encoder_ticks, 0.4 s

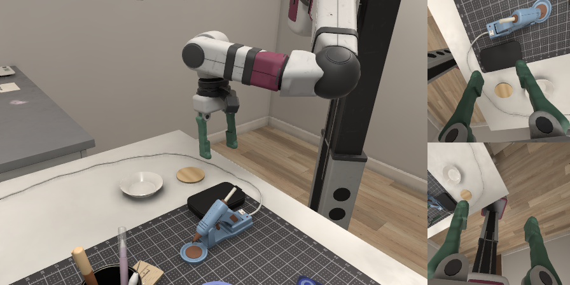R joints 103 0 19 -157 115 -152, 526 49 454, 0 0 -100, 0 -100 0, 100. L joints -3 61 109 -121 104 -31, 282 385 168, -12 7 -99, 71 70 -3, 60. Torso joints 928. Camera 235 1036 507, 8 -89 -45, -99 -10 3
3223,2046,2266,256,3355,317,100,2019,2739,3283,671,3233,1698,60,928

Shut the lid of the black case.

done
